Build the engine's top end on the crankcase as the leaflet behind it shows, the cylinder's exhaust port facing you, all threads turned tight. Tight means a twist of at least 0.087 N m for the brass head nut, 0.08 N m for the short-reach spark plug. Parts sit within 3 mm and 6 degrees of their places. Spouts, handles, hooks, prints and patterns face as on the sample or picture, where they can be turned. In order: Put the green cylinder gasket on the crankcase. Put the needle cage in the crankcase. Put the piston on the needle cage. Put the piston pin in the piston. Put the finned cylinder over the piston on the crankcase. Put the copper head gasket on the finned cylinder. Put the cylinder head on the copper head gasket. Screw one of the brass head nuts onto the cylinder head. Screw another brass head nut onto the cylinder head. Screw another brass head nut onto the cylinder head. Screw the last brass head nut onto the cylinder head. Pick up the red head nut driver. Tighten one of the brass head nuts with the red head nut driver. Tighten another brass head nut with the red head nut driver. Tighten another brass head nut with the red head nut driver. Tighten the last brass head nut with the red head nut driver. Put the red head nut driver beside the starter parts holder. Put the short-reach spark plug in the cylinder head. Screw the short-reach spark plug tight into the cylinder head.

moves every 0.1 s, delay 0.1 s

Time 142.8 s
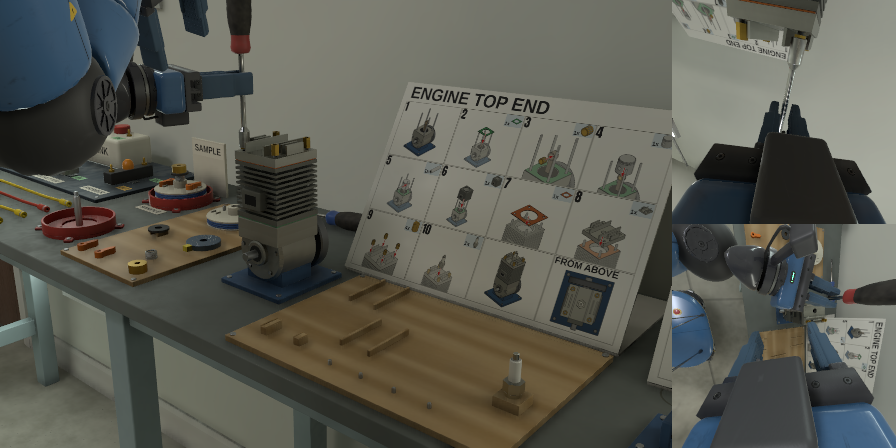C519 R453519469501587549542455579065e447521381 L468535504585500552448500585016e366532412

R507492519495460479500
R507496519495460480500
R507498519494460481500
R507500519493458482500
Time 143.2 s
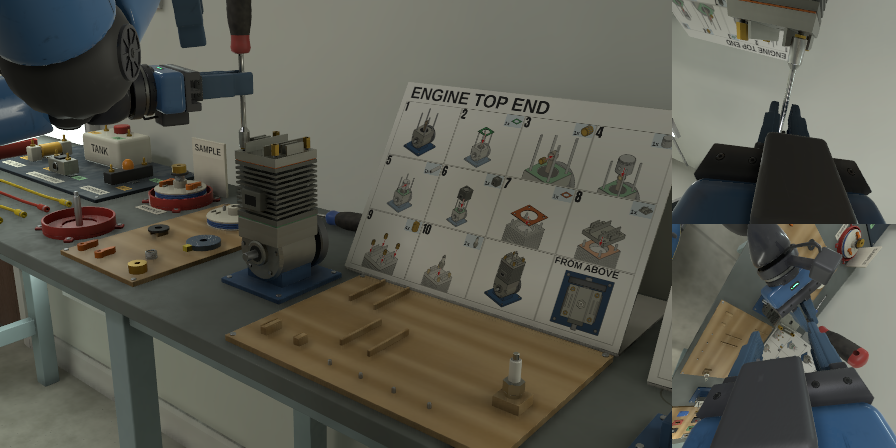C519 R456516478502591542475460588065e449513392 L468535503585500552448500585016e366532412

R507500519492458483500
R508500520491459485500
R508501522490461487500
R509501526490472492500
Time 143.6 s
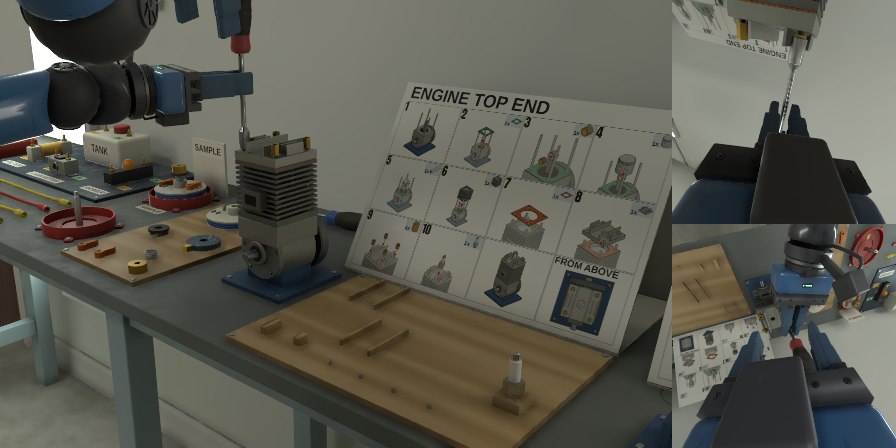C519 R459516485502594533425480562065e451504402 L468535503585500552448500585016e366532412

R510501528491484496500
R510502526491493499500
R509502523490498501500
R506504514489500501500
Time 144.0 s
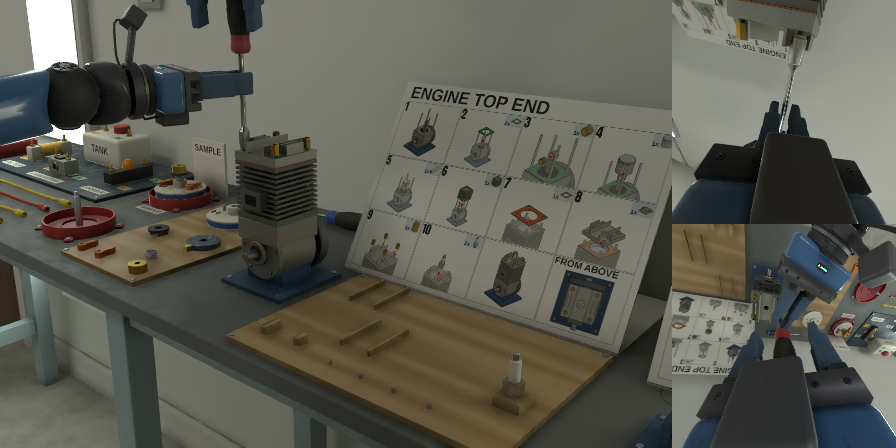C519 R463517498502599516405497532065e453487414 L468535504585500552448500585016e366532412

R503507505489501501500
R500506500492501501500
hold
hold
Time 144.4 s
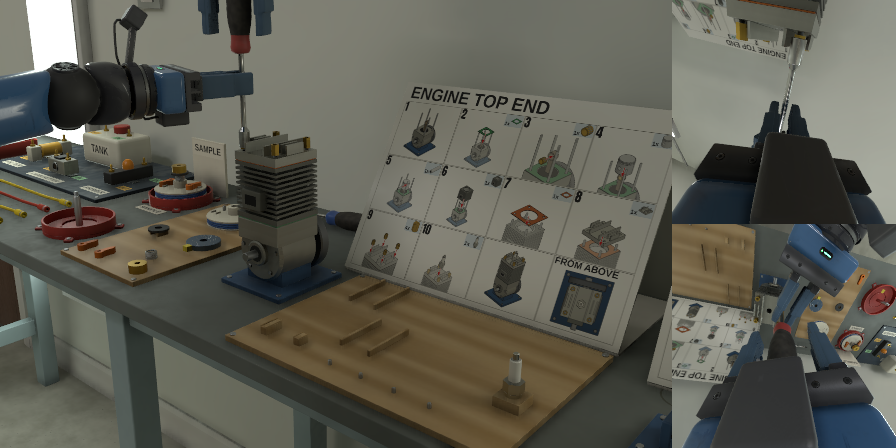C519 R465519502500600500405500532065e455468423 L468535504585500552448500585016e366532412

hold
hold
hold
hold
R501501499
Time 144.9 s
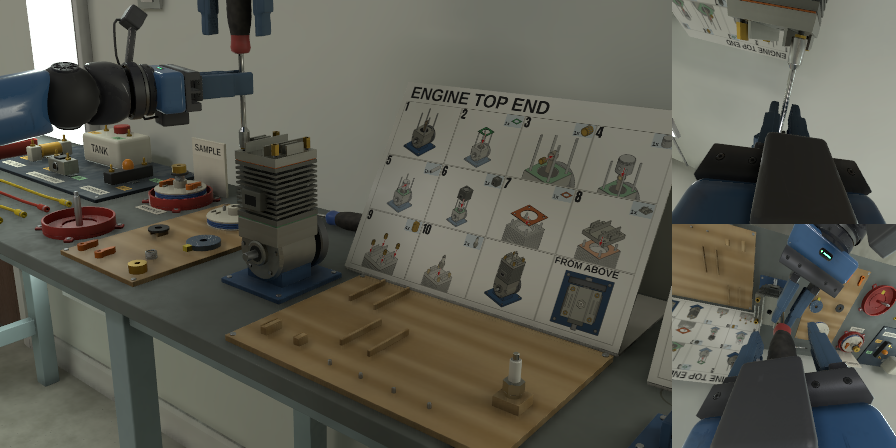C519 R465519502500600500405500532065e454468423 L468535503585500552448500585016e366532412

hold
hold
hold
R501499501 L499500499
